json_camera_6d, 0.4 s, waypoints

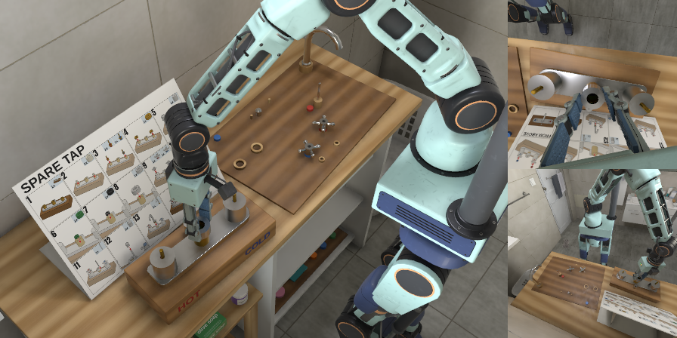R -112 111 1197, 1 64 77, -34 72 -60, 43. Base. Camera 1126, -1 -65 -76
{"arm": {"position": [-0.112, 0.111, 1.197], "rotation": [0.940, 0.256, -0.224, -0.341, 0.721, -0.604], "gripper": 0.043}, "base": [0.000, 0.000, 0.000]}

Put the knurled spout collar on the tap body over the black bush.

{"arm": {"position": [-0.112, 0.114, 1.201], "rotation": [0.940, 0.257, -0.224, -0.341, 0.721, -0.604], "gripper": 0.032}, "base": [0.000, 0.000, 0.000]}
